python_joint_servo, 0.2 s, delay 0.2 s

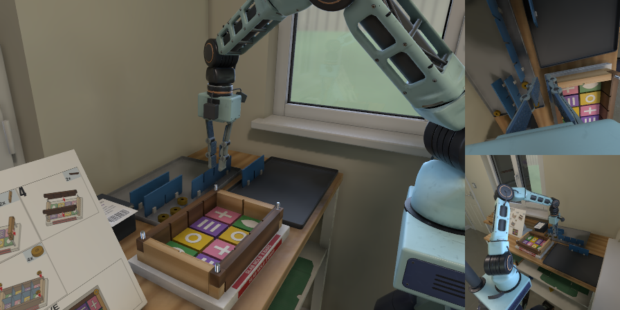R joints -33 42 -52 94 37 61 58, 558 -26 916, 3 0 -100, -100 -3 -3, 18. Torso joints 302. Base. Camera 128 668 1237, 45 -82 -35, -87 -49 2
arm.servo_j([-0.572, 0.725, -0.909, 1.642, 0.651, 1.069, 1.015])
arm.gripper.move(0.018)
torso.move(0.302)
base.move(0.000, 0.000, 0.000)

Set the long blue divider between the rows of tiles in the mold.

arm.servo_j([-0.326, 0.891, -0.837, 1.326, 0.689, 1.164, 0.964])
